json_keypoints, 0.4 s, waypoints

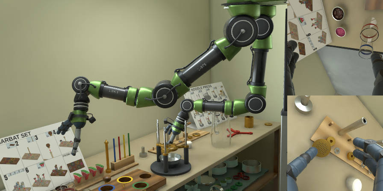R 567 -156 100, 65 -29 -70, 24 -79 56, 63, tips 0 -41 145, 12 40 147, -12 40 146. L 728 506 275, 47 14 -87, -80 49 -35, 126, tips 0 75 145, 12 -74 147, -12 -74 147. Base. Camera -222 1636 744, 45 -87 -20, -89 -45 -5
{"right": {"points": [489.0, -121.0, 184.4, 557.2, -122.6, 77.3, 577.6, -188.7, 123.5], "thumb": [0.0, -40.6, 145.4], "index": [11.5, 39.6, 146.8], "middle": [-11.5, 39.8, 146.5]}, "left": {"points": [671.9, 489.2, 380.1, 669.8, 541.9, 249.9, 786.5, 470.3, 301.0], "thumb": [0.0, 75.2, 145.4], "index": [11.5, -74.1, 146.5], "middle": [-11.5, -74.1, 146.5]}, "base": [0.0, 0.0, 0.000]}

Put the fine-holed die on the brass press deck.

{"right": {"points": [506.4, -113.5, 180.4, 567.8, -105.9, 69.4, 556.5, -186.2, 89.0], "thumb": [0.0, -40.9, 145.4], "index": [11.5, 40.0, 146.9], "middle": [-11.5, 40.1, 146.5]}, "left": {"points": [672.0, 489.0, 380.0, 669.9, 541.8, 249.9, 786.6, 470.2, 301.0]}}
